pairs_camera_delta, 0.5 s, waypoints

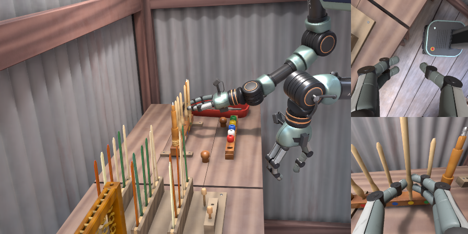R 61 -39 1525, -94 20 28, 20 -35 92, 7, tips 0 -12 145, 12 11 146, -12 12 147. L 287 136 1031, -1 84 54, 93 -18 31, 41, tips 0 30 146, 12 -28 147, -12 -28 146. Base. Camera 613, -7 -93 -35

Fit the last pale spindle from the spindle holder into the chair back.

R: position x=-22 y=+3 z=+5 rotation rx=+0.0 ry=+0.0 rz=-0.1 grip=-7 thumb thumb_x=+0 thumb_y=+30 thumb_z=-19 index index_x=+0 index_y=-25 index_z=-13 middle middle_x=+0 middle_y=-27 middle_z=-13 | L: position x=+0 y=+0 z=+0 rotation rx=+0.2 ry=+0.3 rz=-0.2 grip=+1 thumb thumb_x=+0 thumb_y=+0 thumb_z=+0 index index_x=+0 index_y=+0 index_z=+0 middle middle_x=+0 middle_y=+0 middle_z=+0 | base forward=+0 left=+0 turn_left=+0.0
